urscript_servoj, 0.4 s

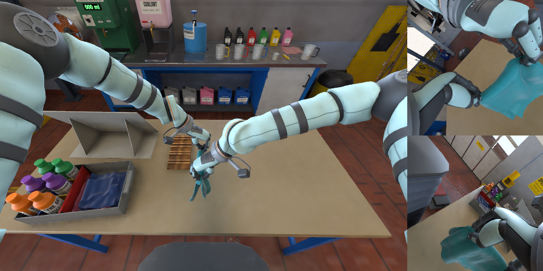R joints 95 46 -102 118 102 -30 -1, 333 3 1047, 0 0 -100, -6 100 0, 0, tips 13 36 103, 17 49 104, 4 48 104. L joints 117 30 -136 93 19 26 72, 450 9 1047, 1 0 -100, -5 100 0, 0, tips 14 -42 102, 19 -49 106, 5 -35 100. Torso joints 370. Base. Head 0 45. Camera 87 0 1502, 69 0 -72, 0 -100 0
servoj([1.6568, 0.8076, -1.7766, 2.0574, 1.7808, -0.5239, -0.0208]) # right
rq_move(255) # right
set_thumb([0.013, 0.036, 0.103]) # right
set_index([0.017, 0.049, 0.104]) # right
set_middle([0.004, 0.048, 0.104]) # right
servoj([2.0406, 0.5169, -2.3801, 1.6164, 0.3259, 0.4514, 1.2502]) # left
rq_move(255) # left
set_thumb([0.014, -0.042, 0.102]) # left
set_index([0.019, -0.049, 0.106]) # left
set_middle([0.005, -0.035, 0.100]) # left
set_torso([0.370])
set_base([0.000, 0.000, 0.0000])
set_head([0.0015, 0.7848])

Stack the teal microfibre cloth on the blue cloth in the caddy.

servoj([1.6563, 0.8107, -1.7768, 2.0599, 1.7799, -0.5230, -0.0219]) # right
set_thumb([0.018, 0.066, 0.084]) # right
set_index([0.017, 0.026, 0.093]) # right
set_middle([0.004, 0.038, 0.099]) # right
servoj([2.0419, 0.5155, -2.3802, 1.6170, 0.3269, 0.4500, 1.2518]) # left
set_thumb([0.018, -0.071, 0.083]) # left
set_index([0.015, -0.020, 0.091]) # left
set_middle([0.005, -0.033, 0.099]) # left
set_base([0.000, 0.107, 0.0018])
